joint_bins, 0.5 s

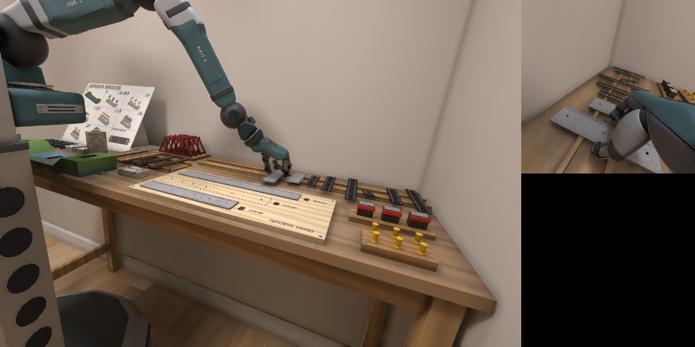R joints 70 57 92 -15 40, 325 -622 19, 45 -10 -89, -19 -98 2, 24, tips 16 18 125, 15 71 126, 7 44 68. Torso joints 643. Base. Camera -428 -708 226, 94 18 -27, 21 -97 8

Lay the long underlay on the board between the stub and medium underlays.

127 106 133 145 113 25 128 127 128 128 129 128 128 128 128 128 128 128 128
